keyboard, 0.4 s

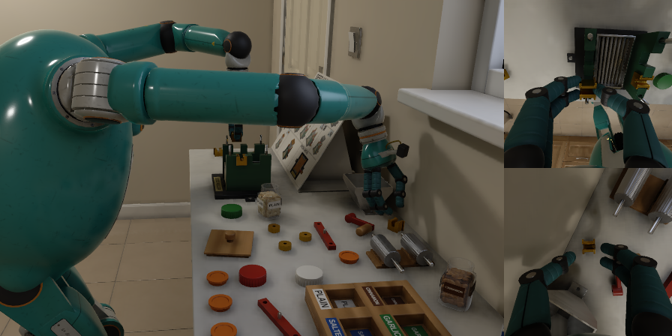R 317 409 990, 30 92 -24, -79 9 -61, 36, tips 0 -27 145, 12 26 147, -12 26 146. L -36 328 1278, 0 100 0, 12 0 -99, 16, tips 0 16 144, 12 -18 146, -12 -17 145. Base. Camera 1284, 1 32 95, 100 -2 0

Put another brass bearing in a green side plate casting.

L> d3 f5 k1 e1 l1 x15
